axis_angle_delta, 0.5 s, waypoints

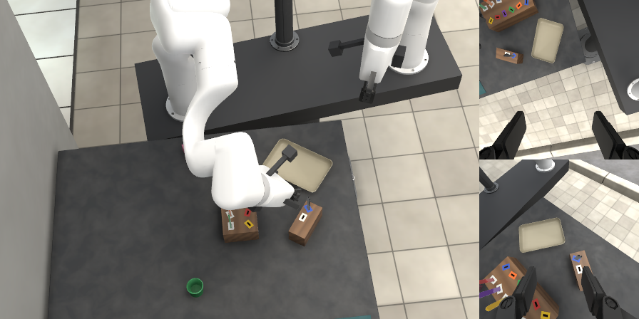R 521 -153 169, -39 49 -78, 82 57 -5, 64. L 379 90 299, 4 -13 -99, -89 45 -9, 89. Camera 1338 -318 1619, -53 5 -85, 21 98 -7

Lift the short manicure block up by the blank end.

right position: 6.6 2.0 -9.5; rotation: 0.66 0.39 0.64 21.1
left position: 0.0 0.0 0.0; rotation: 0.38 0.93 0.02 0.1
